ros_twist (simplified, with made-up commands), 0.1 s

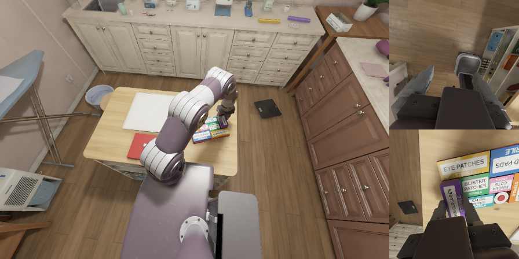R -170 -597 81, -1 -1 -100, 94 35 -1, 43. L 398 299 244, 0 0 -100, 0 -100 0, 94. Base. Head -83 62. Camera -53 -66 885, 6 -47 -88, -99 -12 0

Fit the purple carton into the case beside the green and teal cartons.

right_twist: {linear: {x: 0.000, y: -0.001, z: -0.020}, angular: {x: 0.09, y: 0.01, z: 0.00}}
right_gripper: {position: 0.041}
left_twist: {linear: {x: 0.000, y: 0.000, z: 0.000}, angular: {x: 0.00, y: 0.00, z: 0.00}}
left_gripper: {position: 0.094}
cmd_vel: {linear: {x: 0.000, y: 0.000}, angular: {z: 0.00}}
head: {pan: 0.00, tilt: 0.00}
